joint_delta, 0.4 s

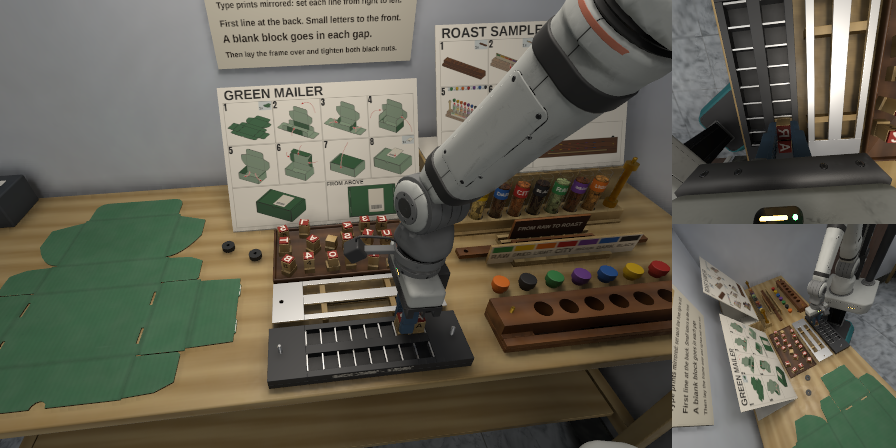R joints 8 16 133 5 32 111, 427 -38 44, 0 5 -100, 83 -55 -3, 18. Torso joints 419. Base. Camera 226 261 521, 60 -49 -63, -64 -77 -1

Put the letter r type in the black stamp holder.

R488500506468485539482 B500500500
